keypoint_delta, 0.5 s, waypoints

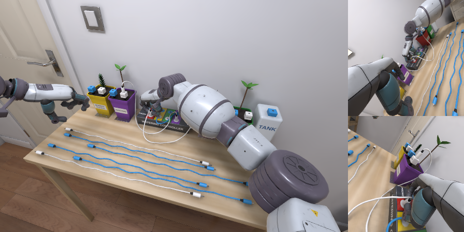R -100 521 630, 0 99 14, -77 -9 64, 0, tips 22 45 133, 28 72 135, 9 55 79. L -374 407 479, 6 97 24, -77 20 -61, 36, tips 23 -20 140, 23 -96 142, 9 -55 92. Base. Camera 578, 1 65 76, 100 -2 0

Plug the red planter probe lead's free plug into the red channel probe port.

R499516501505501497498500502t505522487i503479488m500499501 L500501502500501500500501500t500500500i500500500m500501499 B500500500
